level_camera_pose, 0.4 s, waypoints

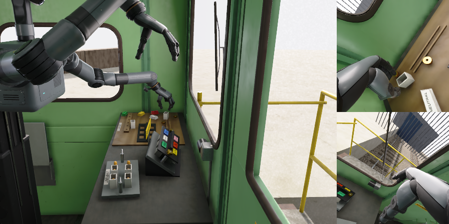R -37 120 947, 0 100 0, 100 0 -6, 96, tips 17 -13 122, 29 106 123, 6 107 125, -18 107 121. L -13 556 1785, 4 98 20, -98 0 21, 37, tips 17 -20 124, 26 -73 125, 6 -74 125, -13 -40 66. Base. Camera 639, 0 31 95, 100 -1 0
R491530487500600500600500494096t500500500i500500500m500500500r500500500 L497639696504598520402500521037t500500500i500500500m500500500r500500500 B500500500

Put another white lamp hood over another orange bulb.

L497644693504598520402500521037t500501500i500499500
